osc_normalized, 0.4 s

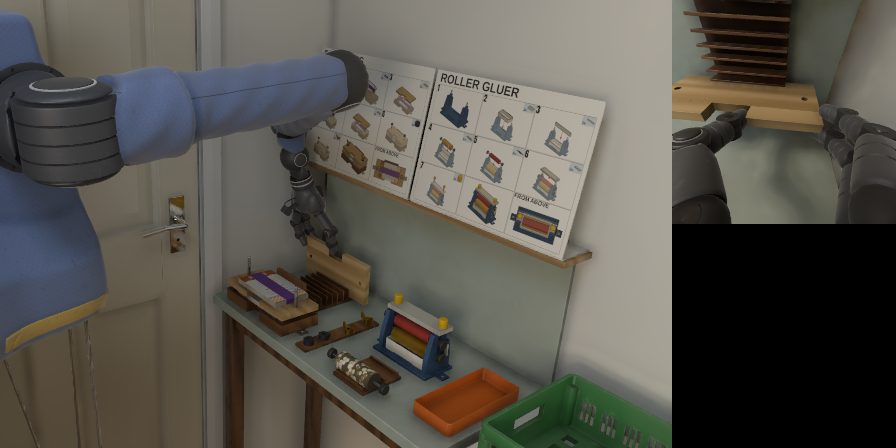R 954 32 120, 29 -13 -95, 22 97 -7, 86, tips 0 -57 177, 15 55 178, -15 47 178. Base. Camera -421 -1088 837, 74 57 -35, 63 -78 5

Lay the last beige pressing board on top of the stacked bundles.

[-0.060, 0.000, 0.427, 0.000, 0.000, 0.000, 0.08, 0.000, 0.000, 0.000, 0.000, 0.000, 0.000, 0.000, 0.000, 0.000, 0.000, 0.000, 0.000]
